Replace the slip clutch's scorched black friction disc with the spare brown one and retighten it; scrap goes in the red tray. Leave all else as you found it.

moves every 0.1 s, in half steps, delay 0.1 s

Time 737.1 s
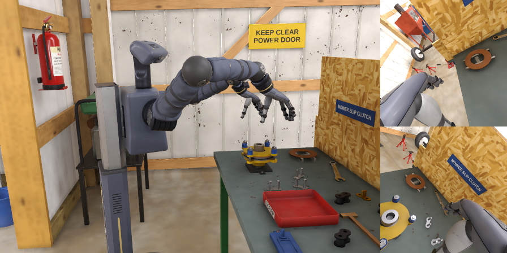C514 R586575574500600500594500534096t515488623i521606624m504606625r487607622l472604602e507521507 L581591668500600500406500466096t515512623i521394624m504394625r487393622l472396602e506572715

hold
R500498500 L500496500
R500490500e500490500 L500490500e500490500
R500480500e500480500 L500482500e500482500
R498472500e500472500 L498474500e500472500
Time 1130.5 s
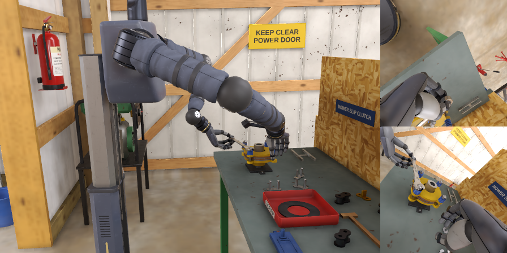C514 R581608559507598519535479591017t515531625i521563626m504563625r488563622l472565610e531534467 L549612634598509516510401495000t518459623i520449624m502445626r487448623l473424610e517524672

L494500499500490500500e487516507
L491498506500494500500e479510515
L483498518e468504525
L479496529e458498533
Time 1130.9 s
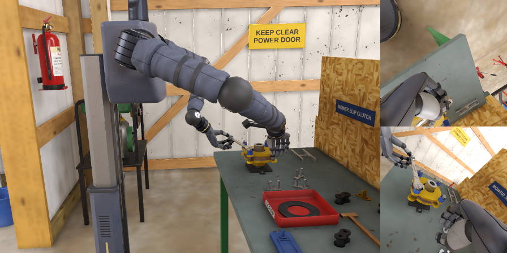C514 R582608559507598519536480591017t515531625i521563626m504563625r488563622l472565610e531534467 L548611633597509522510401496000t517459623i520449624m502445626r487448623l473424610e515528673

L481484528e449492539
R499498504 L486476519e452488536
L493482508e473492520
Le491498506
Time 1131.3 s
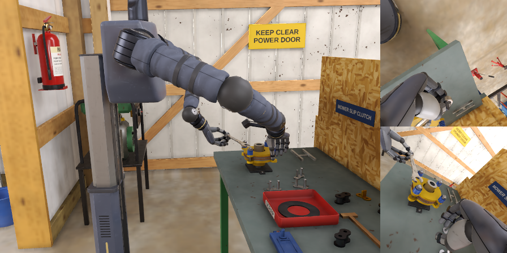C514 R581608559507598519535480591017t515531625i521563626m504563625r488563622l472565610e531534467 L544608639597509523510401496000t517459623i520449624m502445626r487448622l473424610e505526680

R501502496
hold
L502500500
L507494494498492498500e503508495
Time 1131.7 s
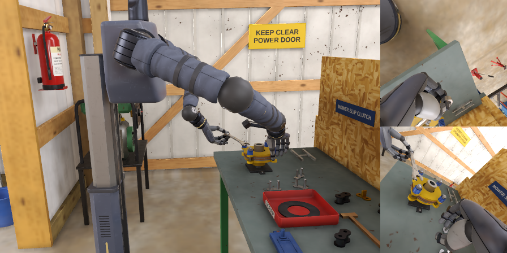C514 R582608559507598519536480591017t515531625i521563626m504563625r488563622l472565610e531534467 L544608638597509523510401496000t517459623i520449624m502445626r487448622l473424610e504526681

L515488485500482498500e517518484
L523490473500472500500
L527496464500466500500
L524498456500462500500
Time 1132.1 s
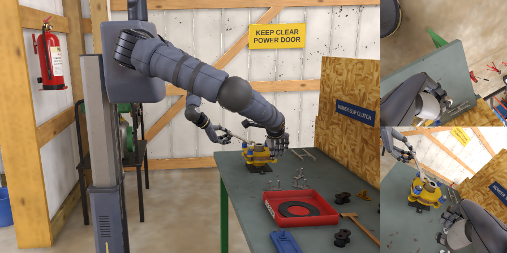C514 R581608559507598519535480591017t515531625i521563626m504563625r488563622l472565610e531534467 L546606636593508535510401497000t517459623i520449624m502445626r487448622l473424610e509530677

L515500454500462500500
R498498500 L500500451500462498500
L487498448498462498500
L472498443498464498500
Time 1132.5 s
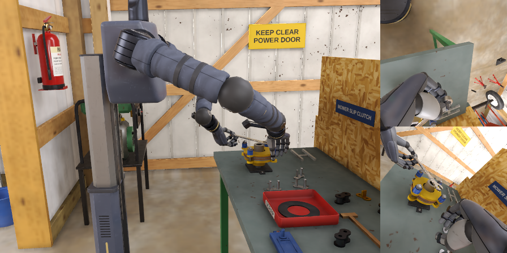C514 R582608559507598519536480591017t515531625i521563626m504563625r488563622l472565610e531534467 L550606628582508557511401499000t517459623i520449624m502445626r487448622l473424610e518540663

L458500437500464500500e525544423
L445502432500462500500e560504398
L435500432500462498500e581470377
L428496437500464498500e567466380
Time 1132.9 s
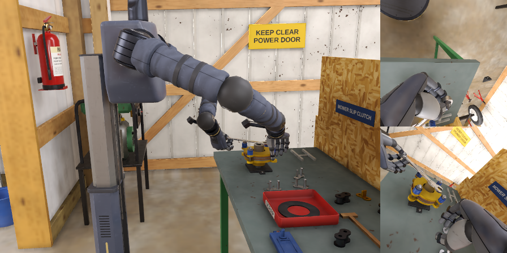C514 R581608559507598519535480591017t515531625i521563626m504563625r488563622l472565610e531534467 L539607614560509580511401503000t517459623i520449624m502445626r487448622l473424610e526547645

L422498439500466500500e539484392
L418500441500466500500e519500406
L421502445500468498500e504510422
L436510456498474498500e492520444
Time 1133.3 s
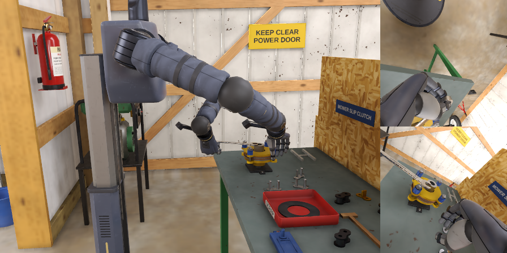C514 R582608559507598519536480591017t515531625i521563626m504563625r488563622l472565610e531534467 L522606601538508592509401505000t517459623i520449624m502445626r487448622l473424610e536543621

L455516469498482500500e487524466
L476512485500490500500e490516482
L493504495
hold
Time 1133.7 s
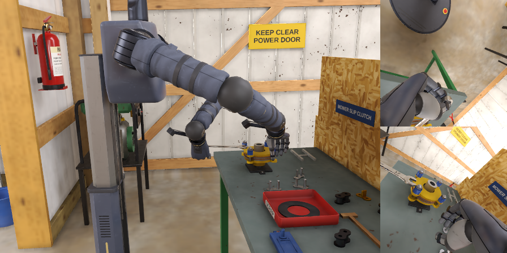C514 R581608559507598519535480591017t515531625i521563626m504563625r488563622l472565610e531534467 L511608594524508597508401506000t517459623i520449624m502445626r487448622l473424610e534547612

hold
L508512500
L516520501498498498500
L521516502
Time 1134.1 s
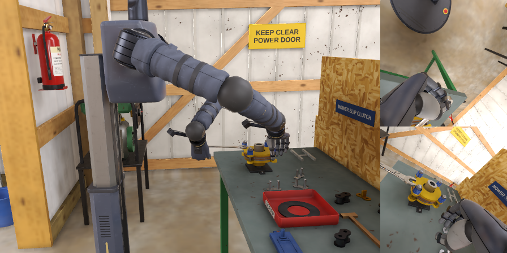C514 R581608559507598519536480591017t515531625i521563626m504563625r488563622l472565610e531534467 L512609594524508597508401506000t517459623i520449624m502445626r487448622l473424610e534547612

L523506503
L523500503
L521500504
L513500501
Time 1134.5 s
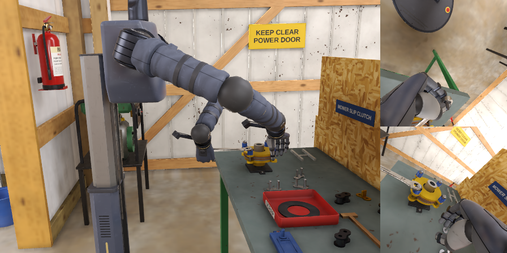C514 R581608559507598519536480591017t515531625i521563626m504563625r488563622l472565610e531534467 L516612594523509597508401507000t517459623i520449624m502445626r487448622l473424610e535546613

hold
hold
hold
L500498512500506500500
L503498522500514500500
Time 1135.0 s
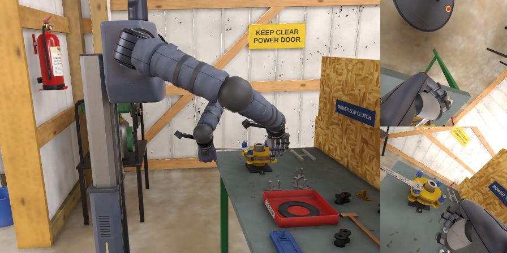C514 R581608559507598519535480591017t515531625i521563626m504563625r488563622l472565610e531534467 L518612594523509597508401507000t517459623i520449624m502445626r487448622l473424610e535546613

L501500524500516500500
L501500522500514500500
hold
hold
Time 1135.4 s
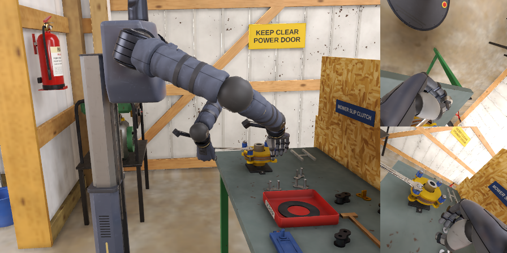C514 R581608559507598519536480591017t515531625i521563626m504563625r488563622l472565610e531534467 L519612598533509594509401507000t517459623i520449624m502445626r487448622l473424610e536544616

hold
hold
L500500512500502498500
L501500516500506498500
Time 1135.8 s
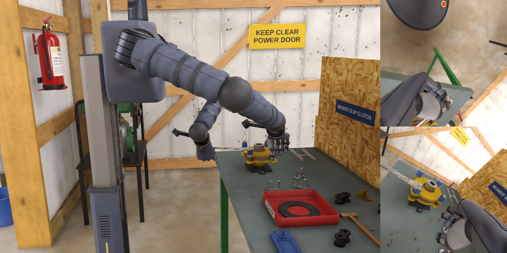C514 R581608558507598519536479591017t515531625i521563626m504563625r488563622l472565610e531534467 L519612598534509594509401506000t517459623i520449624m502445626r487448623l473424610e536544616

L504500520502506500500
L504500522502506500500
L505500523500508498500
L505500523500508500500
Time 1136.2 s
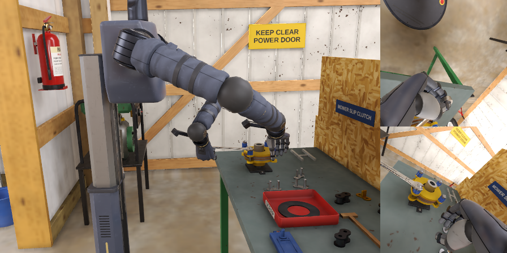C514 R581608558507598519536479591017t515531625i521563626m504563625r488563622l472565610e531534467 L519612600537508592509401505000t517459623i520449624m502445626r487448623l473424610e536544617

L504500522500508500500
L504500522500508500500
L504500522500508500500
L506500521500508500500
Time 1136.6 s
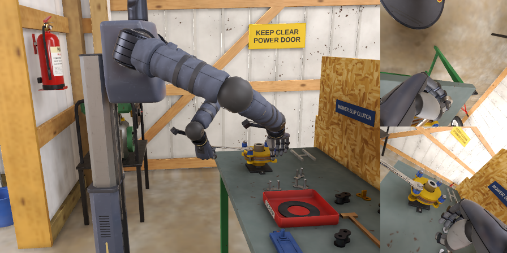C514 R581608558507598519536479591017t515531625i521563626m504563625r488563622l472565610e531534467 L520612603543509590509401505000t517459623i520449624m502445626r487448623l473424610e537543618

L507500523500506498500
L507500523500506498500
L507500523500508500500
L506500521500508500500
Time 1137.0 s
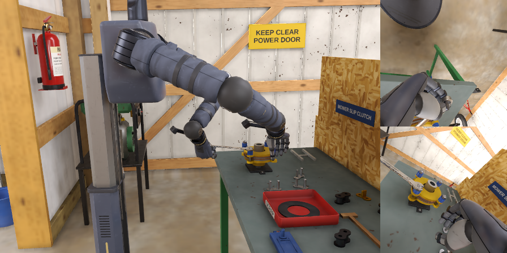C514 R581608558507598519535479591017t515531625i521563626m504563625r488563622l472565610e531534467 L520611605547509588509401505000t517459623i520449624m502445626r487448623l473424610e537542620

L507500523500508500500
L509500523500508500500
L509500523500508498500
L509500523500508498500
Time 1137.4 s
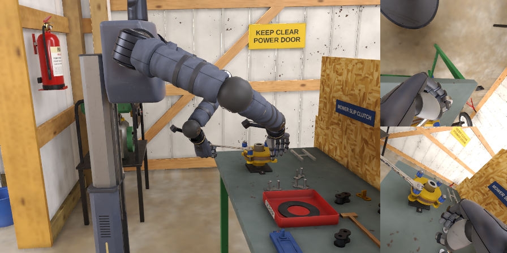C514 R581608558507598519535479591017t515531625i521563626m504563625r488563622l472565610e531534467 L521611607552509585510401504000t517459623i520449624m502445626r487448623l473424610e537540621

L509500523500506500500
L511500522500506500500
L511500522500508500500
L511500522500508498500
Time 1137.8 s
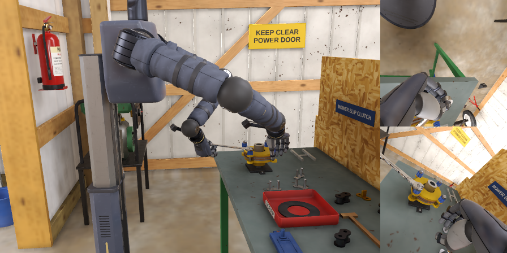C514 R581608558507598519535479591017t515531625i521563626m504563625r488563622l472565610e531534467 L522611609556509582510401504000t517459623i520449624m502445626r487448623l473424610e538539623

L511500522500508498500e498498519
L511500522500508500500e498498521
L511500522500508500500e498496519
L513500522502508500500e498496519
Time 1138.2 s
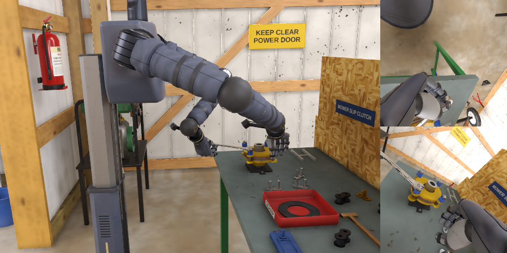C514 R581608558507598519535479591017t515531625i521563626m504563625r488563622l472565610e531534467 L523611612561509579510401503000t517459623i520449624m502445626r487448623l473424610e538539625

L512500520500508498500
L512500520500506498500
L513500522500506500500
L515502521500508500500
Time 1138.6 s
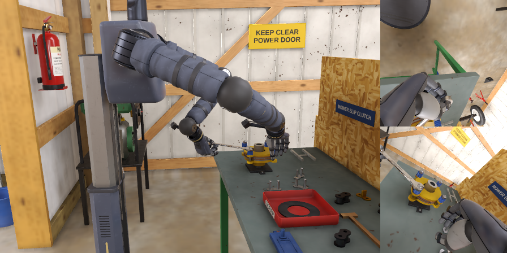C514 R581608558507598519535479591017t515531625i521563626m504563625r488563622l472565610e531534467 L524611614565509575510401503000t517459623i520449624m502444626r487448623l473424610e538538627

L515500521500508498500
L515500521500508498500
L515500521500508500500
L515500521500508500500
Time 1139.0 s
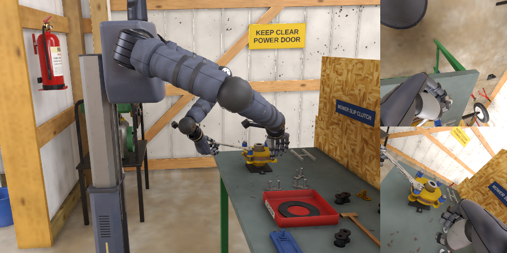C514 R581608558507598519535479591017t515531625i521563626m504563625r488563622l472565610e531534467 L526611616569509572510401502000t517459623i520449624m502444626r487448623l473424610e538537629

L517500521500508498500
L517500521500508498500
L517500521500508500500
L517502521500508500500e498490521
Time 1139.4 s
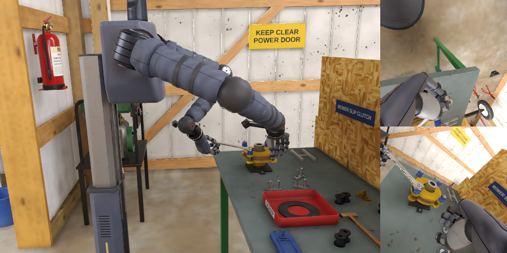C514 R581608558507598519535479591017t515531625i521563626m504563625r488563622l472565610e531534467 L527611618573509567511401502000t517459623i520449624m502444626r487448623l473424610e538535630

L519502521500506498500e497494523
L519500521502506498500e499492523
L519500523500508500500e497490525
L500502500500500500500e501502494
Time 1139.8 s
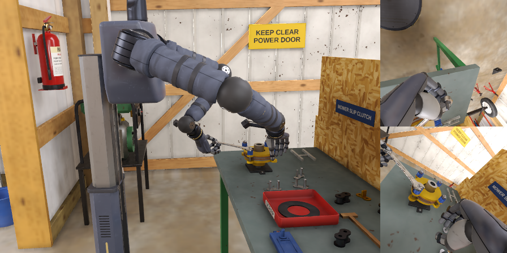C514 R581608558507598519535479591017t515531625i521563626m504563625r488563622l472565610e531534467 L529611620576509564511401501000t518459623i520449624m502445626r487448623l473424610e538535633

Le505502483
L500500500
hold
hold
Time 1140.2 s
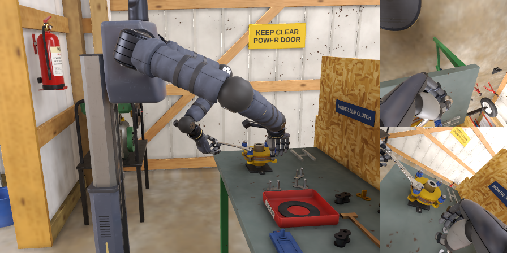C514 R582608559507598519535480591017t515531625i521563626m504563625r488563622l472565610e531534467 L529612619576509564511401501000t518459623i520449624m502445626r487448623l473424610e538535632

hold
L506500507500504498500
L509500512500506498500e497496517
L511500514498506498500e494496528
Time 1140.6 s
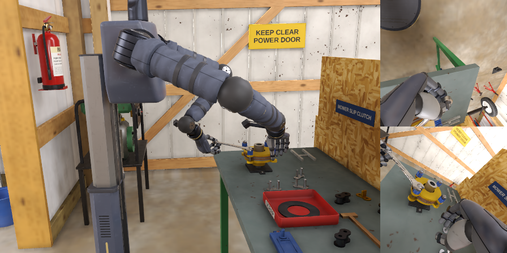C514 R581608559507598519536480591017t515531625i521563626m504563625r488563622l472565610e531534467 L529612620577508563510401500000t518459623i520449624m502445626r487448623l473424610e538535632

L515500515e494494528
L515500515500502500500e498492519
L513500514
hold
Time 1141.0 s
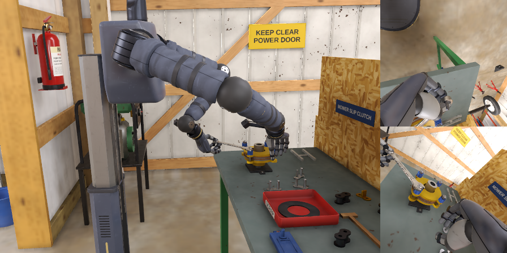C514 R581608558507598519535479591017t515531625i521563626m504563625r488563622l472565610e531534467 L529612621579509561510401501000t517459623i520449624m502445626r487448623l473424610e537535636

hold
L510500510500502498500
L513500514500504498500e497494515
L518500517500506500500e495492526
